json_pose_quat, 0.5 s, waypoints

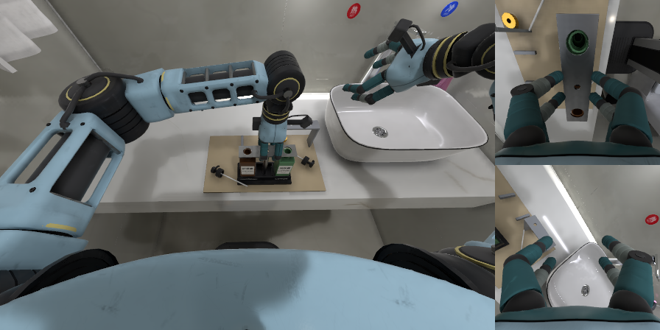R 501 -288 328, 73 24 -64, 65 -53 54, 69, tips 19 -43 131, 19 42 132, -19 42 132, -19 -43 132. L 403 -66 164, 0 2 -100, -100 0 0, 37, tips 19 26 130, 19 -27 131, -19 -27 131, -19 26 131. Camera 120 -3 563, 50 -1 -86, -2 -100 0
{"right": {"position": [0.501, -0.288, 0.328], "rotation": [0.099, 0.770, 0.477, 0.411], "gripper": 0.069, "thumb": [0.019, -0.043, 0.131], "index": [0.019, 0.042, 0.132], "middle": [-0.019, 0.042, 0.132], "ring": [-0.019, -0.043, 0.132]}, "left": {"position": [0.403, -0.066, 0.164], "rotation": [0.006, -0.707, 0.707, 0.007], "gripper": 0.037, "thumb": [0.019, 0.026, 0.130], "index": [0.019, -0.027, 0.131], "middle": [-0.019, -0.027, 0.131], "ring": [-0.019, 0.026, 0.131]}}

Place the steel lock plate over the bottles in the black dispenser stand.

{"right": {"index": [0.019, 0.043, 0.132], "middle": [-0.019, 0.043, 0.132]}, "left": {"position": [0.402, -0.066, 0.161], "rotation": [0.008, -0.707, 0.707, 0.009], "gripper": 0.022, "thumb": [0.019, 0.019, 0.129], "index": [0.019, -0.014, 0.127], "middle": [-0.019, -0.014, 0.127], "ring": [-0.019, 0.014, 0.127]}}
